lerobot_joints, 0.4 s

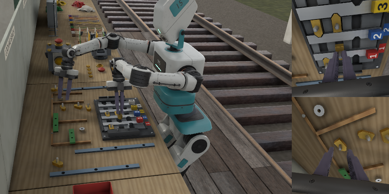R joints 98 20 -106 50 -67 70 -30, 660 -137 73, 16 25 -95, -84 54 0, 38. L joints 104 17 -100 106 101 -97 -2, 379 95 83, 0 29 -96, -100 -1 0, 11. Torso joints 282. Base. Camera 729 1620 953, -27 -85 -44, -96 27 7
{"right_j1.pos": 97.8, "right_j2.pos": 19.8, "right_j3.pos": -105.6, "right_j4.pos": 50.2, "right_j5.pos": -67.4, "right_j6.pos": 69.8, "right_j7.pos": -30.3, "right_grip.pos": 30, "left_j1.pos": 104.1, "left_j2.pos": 17.4, "left_j3.pos": -100.3, "left_j4.pos": 106.5, "left_j5.pos": 100.6, "left_j6.pos": -97.4, "left_j7.pos": -2.3, "left_grip.pos": 9, "t1.pos": 281.8, "forward.pos": 0.0, "left.pos": 0.0, "turn_left.pos": 0.0}

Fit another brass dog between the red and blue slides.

{"right_j1.pos": 94.6, "right_j2.pos": 17.2, "right_j3.pos": -106.1, "right_j4.pos": 46.9, "right_j5.pos": -68.4, "right_j6.pos": 67.6, "right_j7.pos": -31.2, "right_grip.pos": 30, "left_j1.pos": 101.3, "left_j2.pos": 16.8, "left_j3.pos": -102.3, "left_j4.pos": 106.4, "left_j5.pos": 97.6, "left_j6.pos": -95.6, "left_j7.pos": -2.2, "left_grip.pos": 0, "t1.pos": 281.9, "forward.pos": -0.1, "left.pos": 0.0, "turn_left.pos": 0.0}
